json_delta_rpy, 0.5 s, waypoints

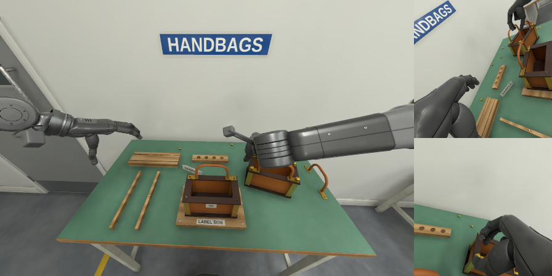R 467 -128 1051, 27 12 -96, 90 -40 20, 28, tips 15 25 124, 24 68 125, 6 68 125, -10 40 66, -22 39 59. L 418 309 1102, 12 -13 -98, -70 70 -17, 96, tips 16 25 115, 21 -120 115, 4 -120 117, -13 -121 113, -28 -116 93. Base. Camera 95 5 1408, 79 4 -61, 4 -100 0

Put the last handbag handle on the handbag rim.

{"right": {"position": {"x": 37.8, "y": -190.7, "z": -8.5}, "rotation": {"roll": -5.7, "pitch": 2.8, "yaw": -34.5}, "thumb": {"thumb_x": 0.1, "thumb_y": -0.1, "thumb_z": 0.0}, "index": {"index_x": 0.0, "index_y": -0.4, "index_z": 0.0}, "middle": {"middle_x": 0.0, "middle_y": 0.1, "middle_z": 0.0}, "ring": {"ring_x": 0.0, "ring_y": 0.0, "ring_z": 0.2}, "little": {"little_x": 0.2, "little_y": 0.0, "little_z": 0.0}}, "left": {"position": {"x": 0.0, "y": 0.0, "z": 0.1}, "thumb": {"thumb_x": -0.1, "thumb_y": 0.9, "thumb_z": -0.5}, "middle": {"middle_x": 0.1, "middle_y": -0.6, "middle_z": 0.2}, "ring": {"ring_x": 0.1, "ring_y": 0.2, "ring_z": 0.1}, "little": {"little_x": -0.2, "little_y": -1.0, "little_z": -0.5}}, "base": {"forward": -0.1, "left": 0.1, "turn_left": 0.0}}
